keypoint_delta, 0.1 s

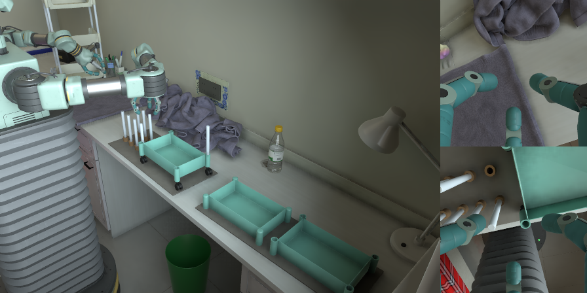R -298 674 1448, 0 100 0, -3 0 -100, 65, tips 0 -41 147, 35 20 147, -35 20 147. L -590 624 1802, 49 74 46, 68 0 -73, 39, tips 0 28 147, 24 -14 147, -24 -14 147. Base. Camera 1699, 1 51 86, 100 -2 0

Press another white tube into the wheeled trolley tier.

R461538521499501504500500495t500500500i500500500m500500499 L500500500503500497497500504t500500500i500500500m500500500 B500500500
